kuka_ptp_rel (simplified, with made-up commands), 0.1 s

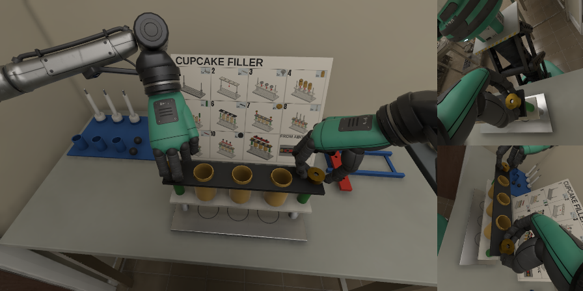R joints 100 70 -94 130 100 -53 -15, 372 -116 994, -1 -1 -100, 31 95 -1, 25, tips 14 27 124, 24 67 125, 6 66 125, -9 40 58, -21 40 53. L joints 84 53 -77 109 122 -101 -95, 344 154 993, 0 -1 -100, 91 42 0, 25, tips 14 -26 124, 23 -67 125, 6 -66 125, -10 -41 58, -22 -40 53. Torso joints 269. Base. Head 11 43. Camera 124 15 1321, 65 14 -75, 19 -98 -2

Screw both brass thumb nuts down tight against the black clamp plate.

R: PTP_REL {A1 0.20, A2 0.06, A3 -0.18, A4 3.15, A5 -9.24, A6 -1.84, A7 15.89}
R: GRIP(10.1)
R: SET_thumb({thumb_x -0.2, thumb_y -1.7, thumb_z 0.6})
R: SET_index({index_x 0.0, index_y 1.0, index_z 0.0})
R: SET_middle({middle_x 0.4, middle_y 1.0, middle_z 0.0})
L: PTP_REL {A1 -0.07, A2 -0.91, A3 0.05, A4 -0.35, A5 -0.50, A6 -1.62, A7 -2.41}
L: GRIP(10.3)
L: SET_thumb({thumb_x -0.5, thumb_y 1.2, thumb_z 0.1})
L: SET_index({index_x 0.0, index_y -0.9, index_z -0.2})
